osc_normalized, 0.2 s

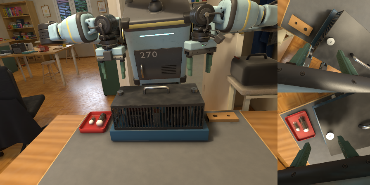R 396 -183 453, 0 0 -100, 9 100 0, 70. L 397 167 453, 1 0 -100, 36 -93 0, 70. Base. Camera 1102 20 691, -90 -14 -41, -11 99 -9

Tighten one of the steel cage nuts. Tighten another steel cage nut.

[-0.044, -0.060, 0.113, 0.000, 0.000, 0.000, -0.27, -0.043, 0.061, 0.111, 0.000, 0.000, 0.000, -0.27, 0.000, 0.000, 0.000]
